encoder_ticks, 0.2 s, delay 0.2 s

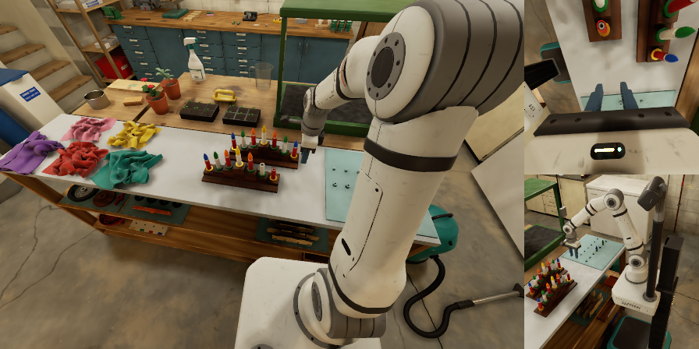R joints -8 17 115 1 49 -79, 510 62 185, 0 1 -100, 100 -7 0, 32. Torso joints 562. Base. Camera -2 159 707, 62 7 -78, 11 -99 0
1963,2238,3353,2057,2600,1151,32,562,0,0,2048

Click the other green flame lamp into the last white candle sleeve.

2106,2252,3372,2051,2568,1011,32,562,0,0,2048
